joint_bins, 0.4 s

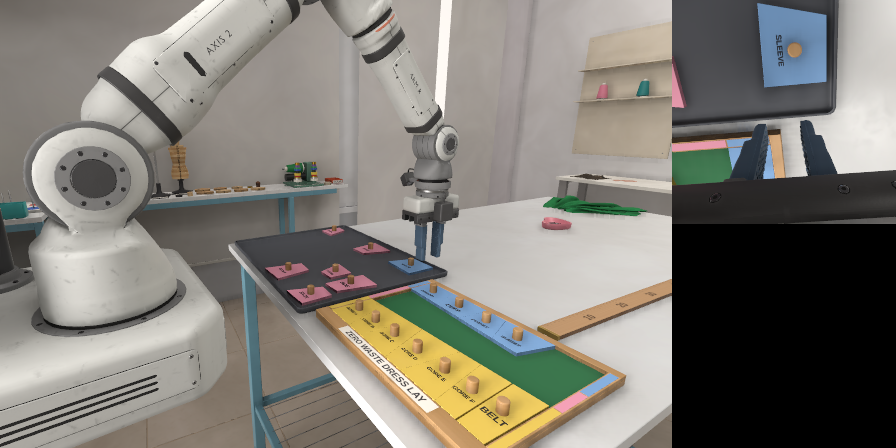R joints 1 41 98 0 40 94, 622 -12 65, 0 0 -100, 100 -9 0, 30. Torso joints 488. Base. Camera 54 -505 318, 54 80 -25, 83 -56 0

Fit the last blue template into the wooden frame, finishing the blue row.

107 140 111 128 132 149 70 128 128 128 128
